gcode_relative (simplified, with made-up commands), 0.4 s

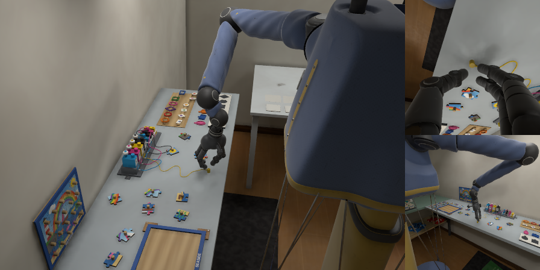R 455 -328 850, 16 -15 -98, 90 44 8, 18, tips 0 -21 177, 15 20 178, -15 19 178. Base. Camera 265 1012 1842, 14 -84 -53, -99 -17 1

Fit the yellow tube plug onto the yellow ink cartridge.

G91 G1 X0.1 Y0.4 Z-15.8 A0.0 B0.4 C2.7 S17.7
